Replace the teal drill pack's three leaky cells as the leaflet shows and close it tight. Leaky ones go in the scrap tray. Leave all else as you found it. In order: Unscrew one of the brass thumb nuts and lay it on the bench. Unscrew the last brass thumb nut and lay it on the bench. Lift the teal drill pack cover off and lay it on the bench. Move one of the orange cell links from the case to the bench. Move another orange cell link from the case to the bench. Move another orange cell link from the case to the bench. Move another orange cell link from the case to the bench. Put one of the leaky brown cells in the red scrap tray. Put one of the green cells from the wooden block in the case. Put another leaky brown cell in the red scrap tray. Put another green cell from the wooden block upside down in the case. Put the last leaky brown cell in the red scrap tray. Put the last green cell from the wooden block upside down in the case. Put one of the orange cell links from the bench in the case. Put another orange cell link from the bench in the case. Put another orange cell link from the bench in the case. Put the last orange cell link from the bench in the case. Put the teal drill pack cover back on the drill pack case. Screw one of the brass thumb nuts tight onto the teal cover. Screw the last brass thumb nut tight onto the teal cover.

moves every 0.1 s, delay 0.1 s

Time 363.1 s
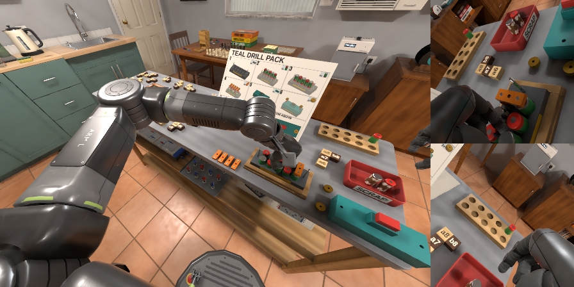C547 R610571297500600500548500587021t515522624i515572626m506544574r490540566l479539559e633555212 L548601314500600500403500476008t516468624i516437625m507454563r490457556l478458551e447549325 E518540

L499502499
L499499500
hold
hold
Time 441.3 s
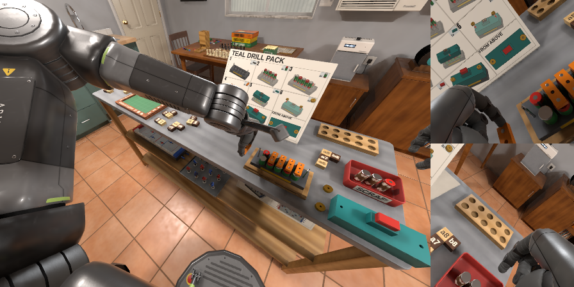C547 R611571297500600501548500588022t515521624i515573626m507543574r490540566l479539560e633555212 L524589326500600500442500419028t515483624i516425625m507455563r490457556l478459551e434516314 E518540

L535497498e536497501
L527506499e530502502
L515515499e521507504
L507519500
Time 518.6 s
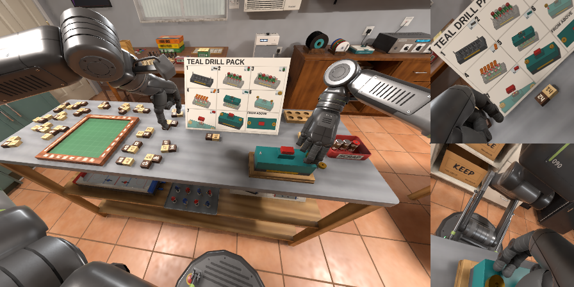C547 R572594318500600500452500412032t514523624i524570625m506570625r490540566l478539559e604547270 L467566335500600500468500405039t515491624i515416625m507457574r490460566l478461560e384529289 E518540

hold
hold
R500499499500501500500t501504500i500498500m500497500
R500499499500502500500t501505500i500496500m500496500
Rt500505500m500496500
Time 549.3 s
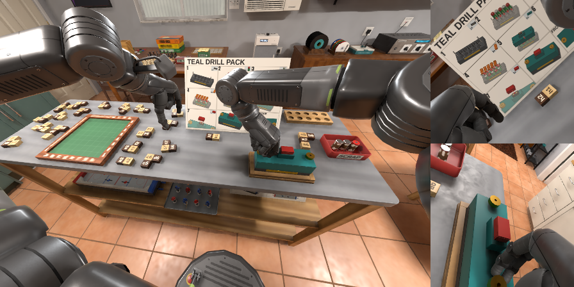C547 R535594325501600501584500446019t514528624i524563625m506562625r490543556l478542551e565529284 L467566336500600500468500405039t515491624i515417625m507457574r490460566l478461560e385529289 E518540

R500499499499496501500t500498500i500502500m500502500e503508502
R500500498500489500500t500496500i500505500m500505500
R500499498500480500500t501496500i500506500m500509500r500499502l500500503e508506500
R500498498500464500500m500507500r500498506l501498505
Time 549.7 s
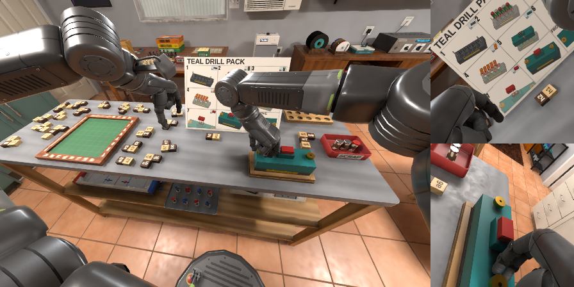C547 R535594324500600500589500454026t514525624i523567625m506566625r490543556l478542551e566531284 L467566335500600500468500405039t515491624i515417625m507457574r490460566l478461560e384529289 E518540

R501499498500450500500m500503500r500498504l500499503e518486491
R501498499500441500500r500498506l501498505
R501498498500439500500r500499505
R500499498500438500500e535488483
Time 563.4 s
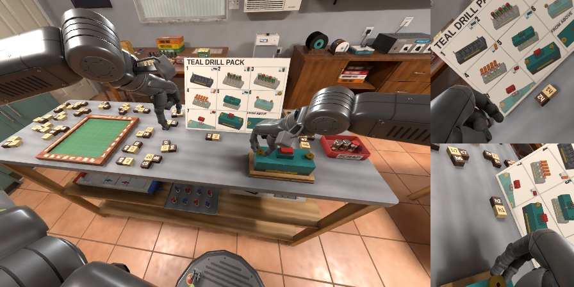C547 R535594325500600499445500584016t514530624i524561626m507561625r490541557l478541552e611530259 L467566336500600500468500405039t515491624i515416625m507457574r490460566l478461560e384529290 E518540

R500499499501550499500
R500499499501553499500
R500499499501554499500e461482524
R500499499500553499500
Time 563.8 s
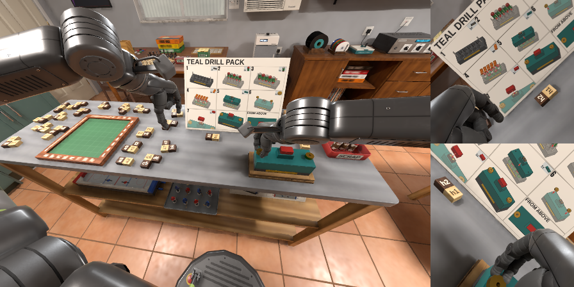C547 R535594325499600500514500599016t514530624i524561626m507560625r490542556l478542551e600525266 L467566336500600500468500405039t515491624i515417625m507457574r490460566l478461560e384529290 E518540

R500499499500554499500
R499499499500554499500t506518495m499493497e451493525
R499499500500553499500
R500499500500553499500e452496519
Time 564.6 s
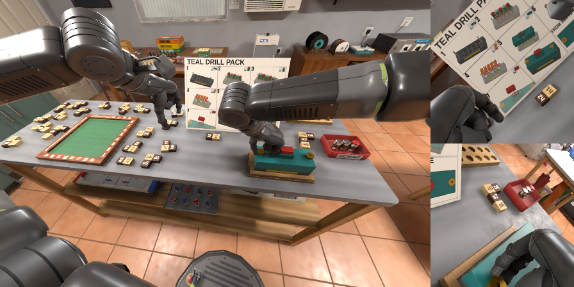C547 R535594325500600500599500514016t515530624i524561626m506560625r490542556l478542551e574522279 L467566336500600500468500405039t515491624i515417625m507457574r490460566l478461560e384529290 E518540

R500499500500552500500
R500499499499544500500e487521510
R500499499499533500500e480493500
R500499499500519500500e482483497
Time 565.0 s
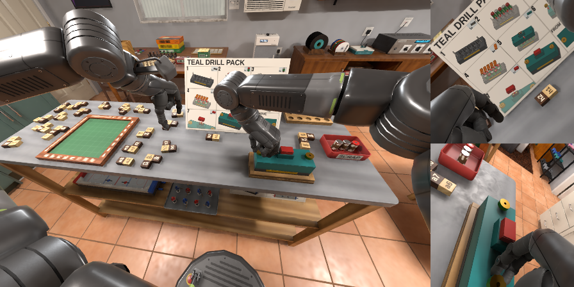C547 R535594324500600500589500454016t515530624i524562626m506560625r490542556l478542551e568532285 L467566336500600500468500405039t515491624i515417625m507457574r490460566l478461560e384529290 E518540

hold
hold
hold
hold
R501499500500499500500t502509498i499494499m500497499
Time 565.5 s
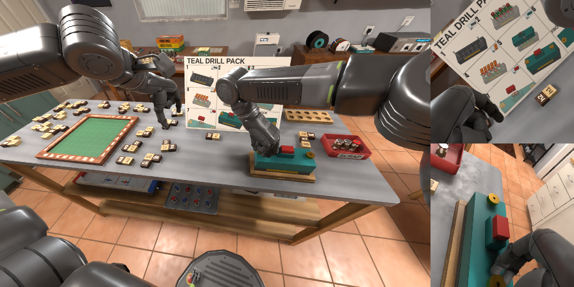C547 R534594324500600500583500444016t516530624i524562626m506560625r490542556l478542551e564527283 L467565335500600500468500405039t515491624i515416625m507457574r490460566l478461560e384529289 E518540

R501499500500498500500t501500500i500499500m500499500e501506503
Rt500499500i500501500m500501500e503508503
R501499499500498500500t500498500i500501500m500501500
R501500499500498500500t500498500i500502500m500502500e503507502
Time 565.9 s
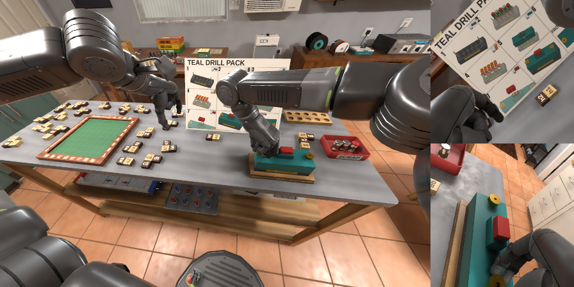C547 R535595325500600500584500445019t515529624i524564626m506562626r490542556l478542551e565530284 L467566336500600500468500405039t515491624i515417625m507457574r490460566l478461560e385529290 E518540

R500499499500496500500t500498500i500503500m500503500e503507503
R500499499500490500500t500494500i499508499m500509499r500500503l501498502e504509502
R501499499500480500500t500496500r500499504l500499503e509508501
R501499498500463500500i500504499m500505500r500497504l501498506
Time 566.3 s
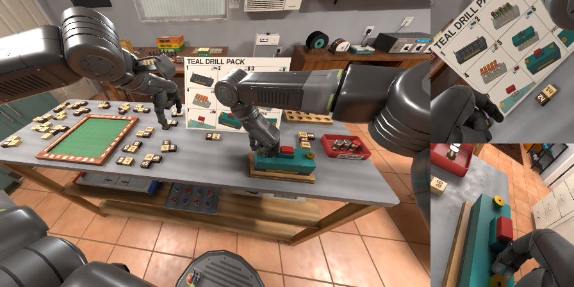C547 R535594325500600500588500453029t515524625i524569626m506568625r490542558l478541552e566531284 L467566336500600500468500405039t515491624i515417625m507457574r490460566l478461560e384529289 E518540

R501499498500449500500r500499505l500499504e514478489
R501498499501441500500i500499500r500499504e518467483
R501498499500439500500r500501503l500500502
R501499498500439500500r500500502
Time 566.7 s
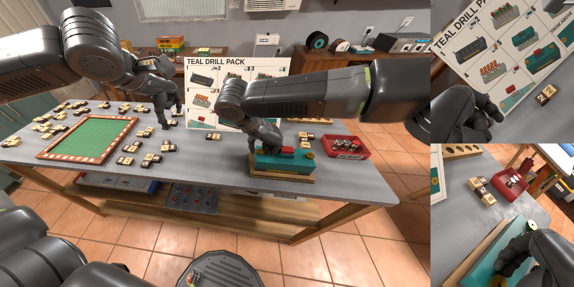C547 R535594325500600500599500516033t515523624i524571625m506571625r490540563l478540557e572526281 L467566335500600500468500405039t515491624i515417625m507457574r490460566l478461560e384529289 E518540

R501499498500439500500r500500502l500500502
R501499499500438500500
R500499499500438500500r500500501
R500499499500439500500l501499501
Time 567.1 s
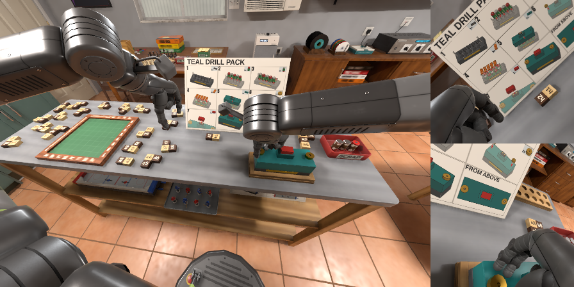C547 R535594325500600500557500582033t515523624i524571625m506571625r490540566l478540559e587523274 L467566336500600500468500405039t515491624i515417625m507457574r490460566l478461560e384529290 E518540

R500499498500440501500e550516471
R501499499500443501500e541515473
R501499499500446501500e529503475
R501499500500450501500e518498481
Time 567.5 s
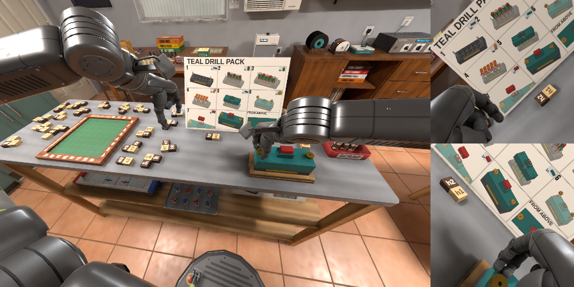C547 R534594324501600499476501597033t515523624i524571625m506571625r490540566l479539560e607529262 L467566336500600500468500405039t515491624i515416625m507457574r490460566l478461560e384529290 E518540

R501498500501455501500
R501499500500458501500
R502498500500459501500
R502499500499457501500
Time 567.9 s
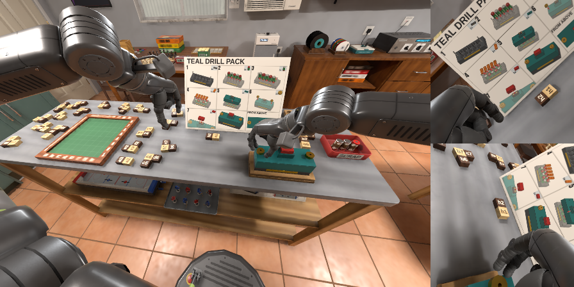C547 R534594324501600500432501573033t515523624i524571625m506571625r490540566l479539560e611530259 L467566336500600500468500405039t515491624i515416625m507457574r490460566l478461560e384529289 E518540

R501499500500456501500
R500500499500450500500e489531520
R500500499500444500500
R500499499500440500500
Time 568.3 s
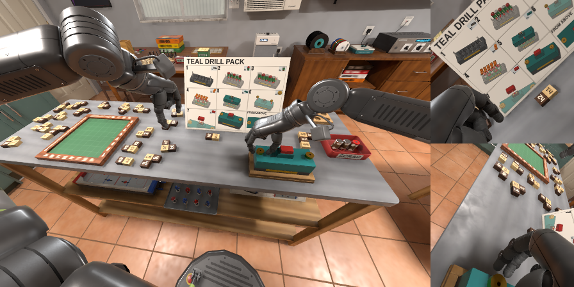C547 R534594325501600500402501522033t515523624i524571625m506571625r490540566l479539560e611544263 L467566336500600500468500405039t515491624i515417625m507457574r490460566l478461560e384530289 E518540

R500499499500438500500e458516536
R500499499500438500500
R500499499500438500500e447501532
R500500498500447499500
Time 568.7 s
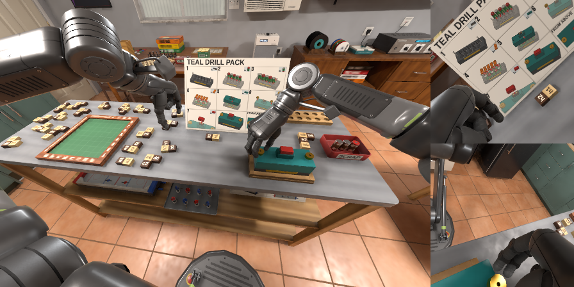C547 R534594325499600500416500446033t515523624i524571625m506571625r490540566l479539560e597551276 L467566336500600500468500405039t515491624i515417625m507457574r490460566l478461560e384529289 E518540

R501499499500459499500
R501499499500475499500
R502499499500488499500
hold
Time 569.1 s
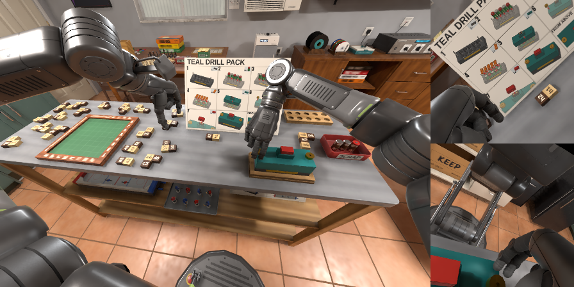C547 R535594325499600500451499413033t515523624i524571625m506571625r490540566l479539560e584551283 L467566336500600500468500405039t515491624i515417625m507457574r490460566l478461560e384529289 E518540

hold
hold
R500499499501501499500t500505500i500495500m501496500
R500499499501502500500m501495500
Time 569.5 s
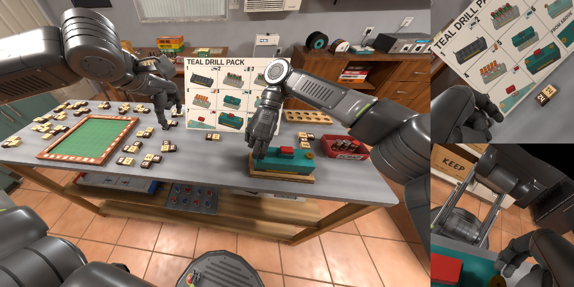C547 R535594325500600500452500412032t515523624i524570625m506571625r490540566l479539560e582551284 L467566336500600500468500405039t515491624i515417625m507457574r490460566l478461560e384529289 E518540

R501499499500502500500t500505500i500495500m500495500
R501499499500502500500t500505500i500495500m500495500
R500499499500502500500i500495500m500495500
R500499498500504500500t500499500i500494500m500495500
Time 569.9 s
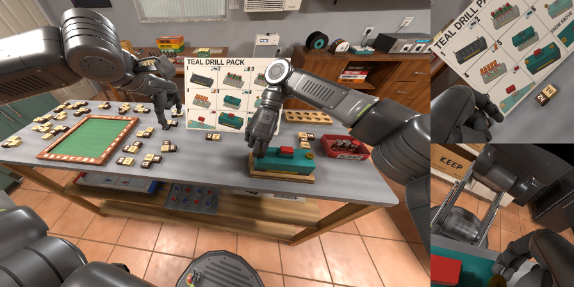C547 R535594325500600500450500413020t515529625i524564626m506564625r490540566l479539560e583551284 L467566336500600500468500405039t515491624i515417625m507457574r490460566l478461560e384529289 E518540

R500499498500509500500t500501500i500498500m500499500
R501500499500517500500t500509498i499496499m500498499r500500499l500500499e514499494
R501500499500531500500t501516496i499494498m500496498r500500497l500500497
R501499499501543500500t502520494i499492497m499493497l501500497
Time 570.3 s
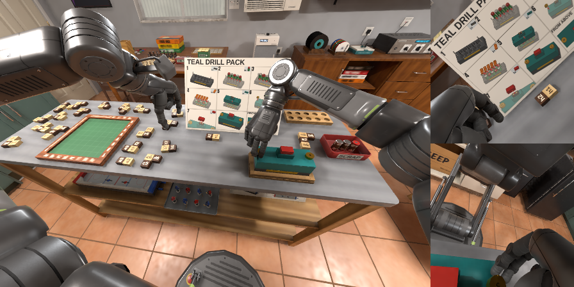C547 R535594325500600500437500422018t514529625i524562626m507562625r490540565l479539559e586551282 L467566336500600500468500405039t515491624i515417625m507457574r490460566l478461560e384529289 E518540

R501499498501551501500t503515495i499493497m499494497r500500497e545498474
R501499498501552501500t504517495i498492497m499493497r500500497l501501497
R500499498500553501500
R500499499500553501500i498491497m500493497r500500497l500500498e534485470
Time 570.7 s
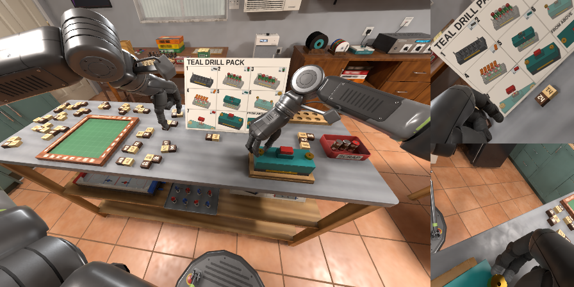C547 R534595325501600500403501475016t514531624i524562625m506561625r490540561l479539555e600550274 L467566336500600500468500405039t515491624i515417625m507457574r490460566l478461560e384529289 E518540

R500499499500553501500r500500497l500500498
R500498498501552500500
R500498498501549500500e511462478
R500498498501546500500r499501498l500501498e499454484
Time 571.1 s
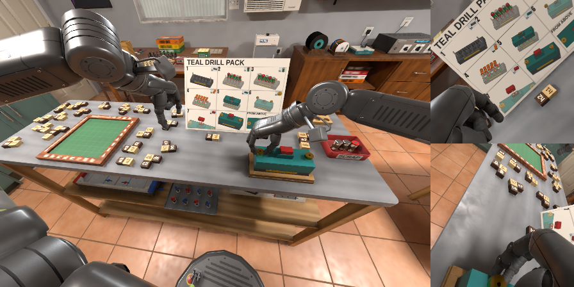C547 R534595325501600500409501541016t514530624i524562625m506561625r491540558l479540553e611543263 L467566336500600500468500405039t515491624i515417625m507457574r490460566l478461560e384530290 E518540

R500499499500543501500
R500499498500540500500
R500499498500539500500t505517494r500502499l500501499e487475500
R500499499501543499500e485487508
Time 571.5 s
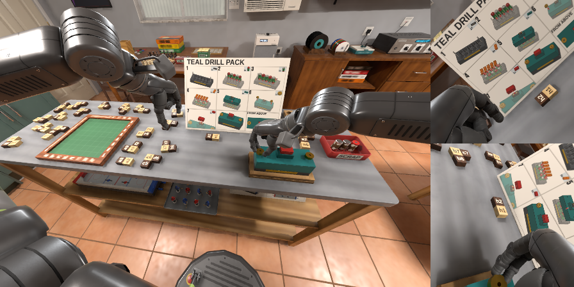C547 R534594325500600499444500583016t514531624i524562625m506561625r490541557l479541551e609527258 L467566336500600500468500405039t515491624i515417625m507457574r490460566l478461560e384529289 E518540

R500499500501548499500
R500498500501552499500
R500498500500553499500
R499498500500554499500e455485525
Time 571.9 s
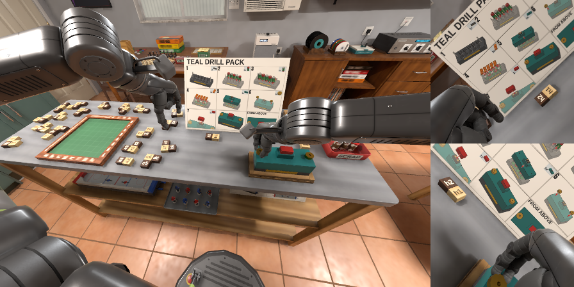C547 R534594324499600500502500600016t515531624i524562625m506561625r490542556l478541551e602522262 L467566336500600500468500405039t515491624i515416625m507457574r490460566l478461560e384529290 E518540

R500498500501554499500
R500498500501554499500e450490523
R500498500500553499500
R500498500500553499500
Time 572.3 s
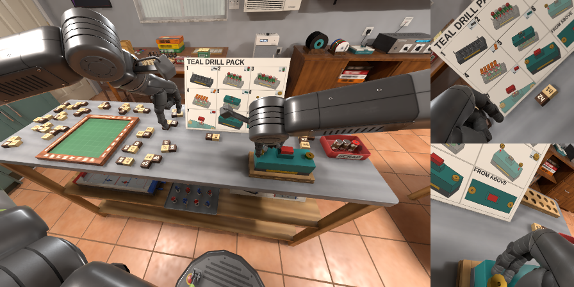C547 R535594325499600500565500576016t515531624i524562625m506561625r490542556l478541551e587518271 L467566336500600500468500405039t515491624i515417625m507457574r490460566l478461560e384529290 E518540

R500498500500554499500e458506519
R500498500500553499500
R500498500499553499500e471522519
R500498500499553500500e483539522
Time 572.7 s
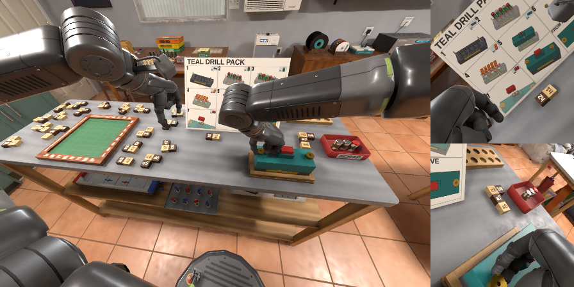C547 R535594325499600501598500518016t515531624i524562625m506561625r490542556l478541551e573519278 L467566336500600500468500405039t515491624i515417625m507457574r490460566l478461560e384529290 E518540

R500499499499553500500e489543519
R501499499500546500500
R500499499499536499500e481499503 Le499499499
R501498499499522499500e481484497
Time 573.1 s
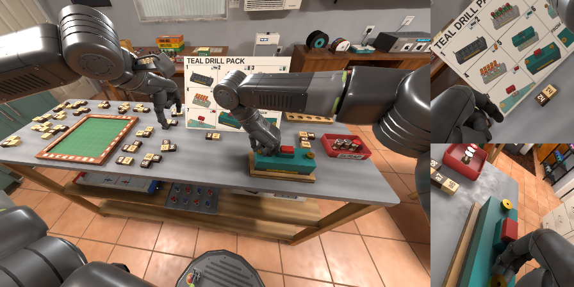C547 R534594324500600501590501456016t515531624i524563625m506561625r490542556l478541551e568532284 L467565335500600500468500405039t515491624i515417625m507457574r490460566l478461560e384529289 E518540

hold
hold
Rt503513497i499492498m500496499r500501499
Rt503512497m500497499
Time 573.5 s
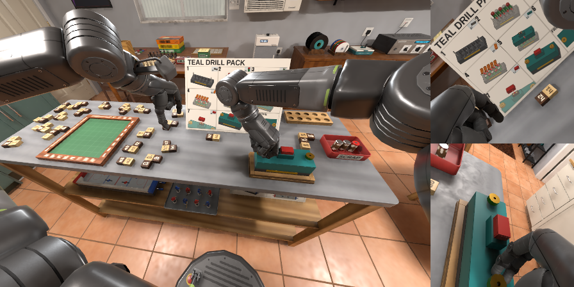C547 R535595325500600500583500444016t515531624i524563625m506561625r490543556l478541551e564528284 L467566336500600500468500405039t515491624i515417625m507457574r490460566l478461560e385529290 E518540

Rt502507498i499495498m500498499
R501499499501499500500t500502500i500499500m500499500r500499500
Rt500499500i500501500m500501500e502505502
R500499499500498500500i500502500
R500499499500498500500t501499499i500502499m500502499e503509503
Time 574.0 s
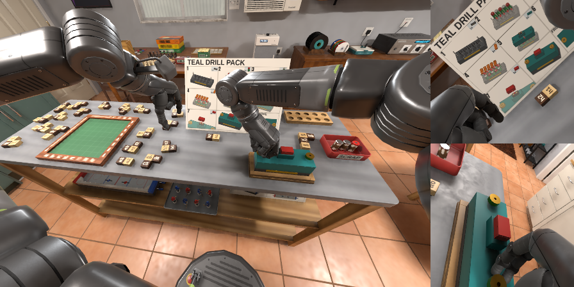C547 R535595325500600500584500445020t515529624i524564626m506562625r490542556l478541551e565530284 L467566336500600500468500405039t515491624i515417625m507457574r490460566l478461560e385529290 E518540

R500499499500497500500t501498500i500503500m500503500e503507502
R501499498500495500500t500495500i500505500m500507500r500499502l500499502e506509501
R501499498500487500500r500499506l500498505e507505500
R501499499500475500500i500503500r500499505l500499504e511505499
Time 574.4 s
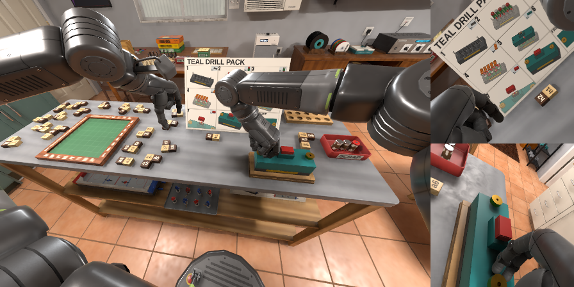C547 R535594325500600500586500448025t515527624i524567625m506566625r490542556l478541551e566531285 L467566336500600500468500405039t515491624i515416625m507457574r490460566l478461560e384529289 E518540

R500499499500459500500l501499506e514493494
R500499499500447500500r500500502e516475487
R501499498500440500500r500500502
R501498498500438500500r500500502l500500502e530476481
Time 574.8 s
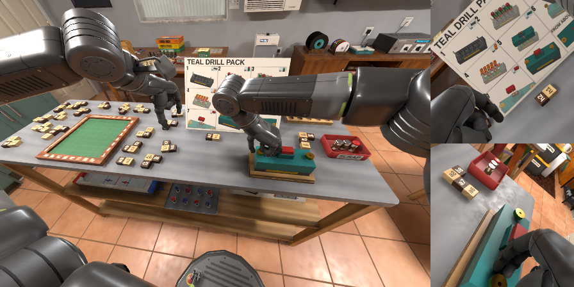C547 R535594325500600500600500491031t515524624i524570625m506570625r490541562l479539558e571529283 L467566335500600500468500405039t515491624i515417625m507457574r490460566l478461560e384529289 E518540

R501499498500439500500r500500502
R501499499500439500500r500500502
R500498499500438500500r500500502
R500499499500439500500
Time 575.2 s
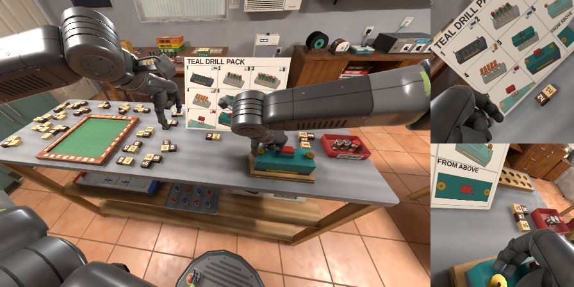C547 R535594325500600500568500573032t515524624i524570625m506570625r490541565l478539560e589523273 L467566336500600500468500405039t515491624i515416625m507457574r490460566l478461560e384529289 E518540

R501499499500439501500r500499501
R501499499500441501500e548518472
R501498499500444501500e539513473
R501499499500447500500e523498477
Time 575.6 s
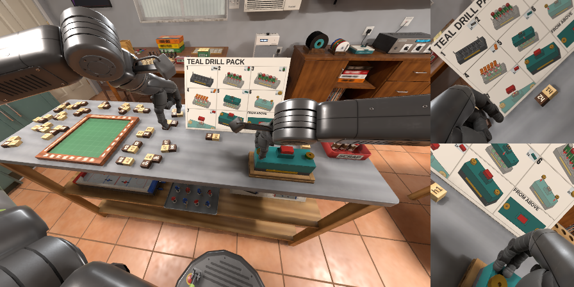C547 R534594325500600500506500600032t515524624i524570625m506570625r490540566l479539560e603527265 L467566336500600500468500405039t515491624i515417625m507457574r490460566l478461560e384529290 E518540

R501499500500452501500
R501498500500456501500e514509490
R501499500500458501500
R501499500500458501500
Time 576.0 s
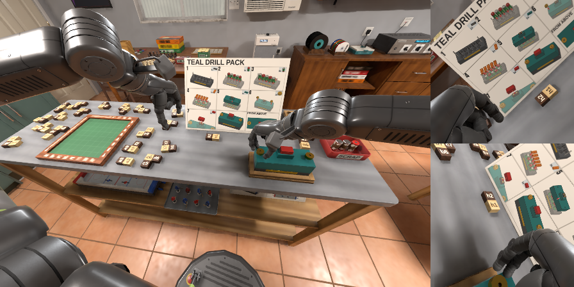C547 R534594325501600500439501579032t515524624i524570625m506570625r490540566l479539560e611532259 L467566336500600500468500405039t515491624i515417625m507457574r490460566l478461560e384529290 E518540

R501499500500457501500
R501499499500455501500
R501499499500449500500e486532523
R500499499500443500500
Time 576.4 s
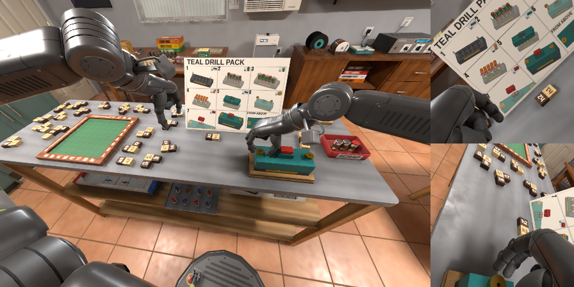C547 R534594325500600500409500541032t515524624i524570625m506570625r490540566l479539560e612542262 L467566336500600500468500405039t515491624i515417625m507457574r490460566l478461560e384529290 E518540

R500499499500439500500e464518534
R500499499500437500500
R500499499500437500500
R500500499500440499500e448502530
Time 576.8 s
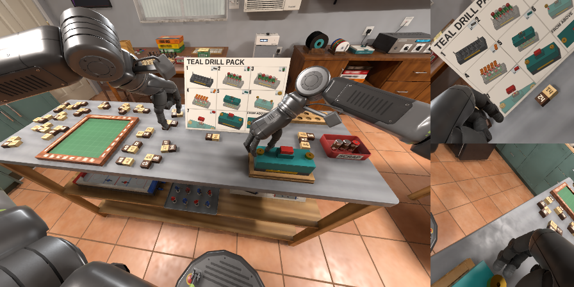C547 R534594325500600500405500467032t515524624i524570625m506570625r490540566l479539560e601550273 L467566336500600500468500405039t515491624i515416625m507457574r490460566l478461560e384529289 E518540

R500500498500450499500
R501498499500463499500
R501499499500480499500
R502499499
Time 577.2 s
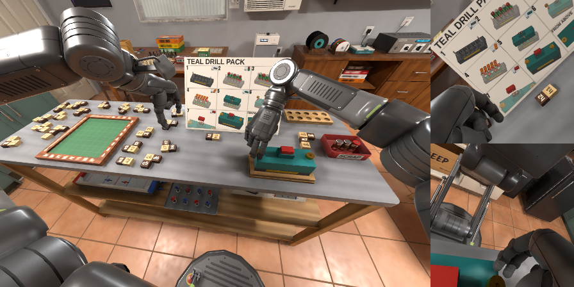C547 R534594324499600500448499414032t515524624i524570625m506570625r490540566l479539560e583551283 L467566335500600500468500405039t515491624i515417625m507457574r490460566l478461560e384529289 E518540

R501500498501498499500
hold
R500499499
Ri500499500
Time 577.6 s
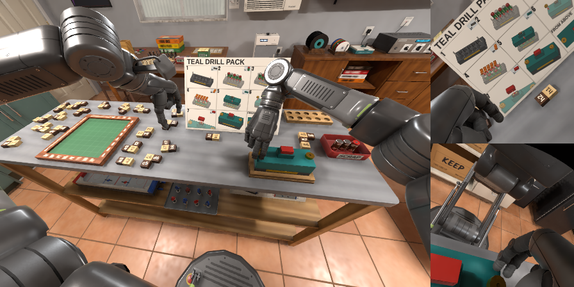C547 R534594324500600500452500412032t515524624i524570625m506570625r490540566l479539560e583551284 L467566335500600500468500405039t515491624i515416625m507457574r490460566l478461560e384529289 E518540

R501499499500501500500t500504500i500495500m500496500
R501499499
R501499499500502500500t500504500i500495500m500496500
R500499499500502500500t500504500i500495500m500496500
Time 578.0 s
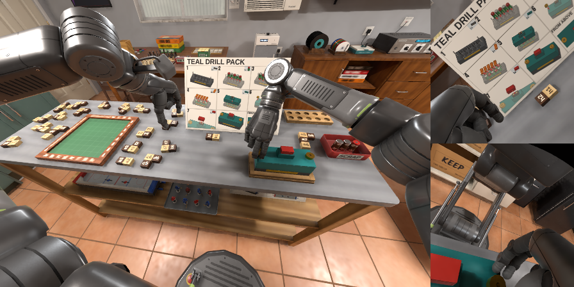C547 R535594325500600500451500413024t515527624i524566625m506567625r490540566l479539560e583551284 L467566336500600500468500405039t515491624i515416625m507457574r490460566l478461560e384529289 E518540

R500499499500503500500i500495500m500496500
Rt500501500i500499500m500496500
R501499499500506500500t500499500m500496500
R501499498500512500500m500496500e510498496
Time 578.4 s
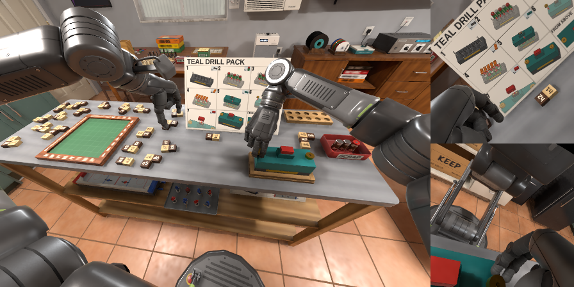C547 R534594325500600500448500414020t515528624i524563626m506562625r490540566l479539560e584551283 L467566336500600500468500405039t515491624i515417625m507457574r490460566l478461560e384529289 E518540

R501499498500525500500m500495500
R501499499501539500500t500506499i499496499m500499499
R502499499501549500500t501512497i499494498m500497498r500501498l500500498e542499477
R502499499500553500500t502518495i499492497m500494496r500500497l501500497
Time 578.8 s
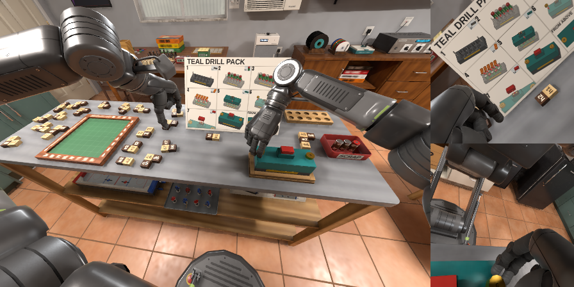C547 R534594324501600500427501432019t514527624i524562625m506560626r490540566l479539560e591551280 L467566335500600500468500405039t515491624i515417625m507457574r490460566l478461560e384529289 E518540

R501499498500553501500t503517495i499492497m500492496e541491470
R501499498500553501500r500500497l501501497
R501498498501553501500t504516495i498492498r500500497
R501498498501553501500l500500498e524473472
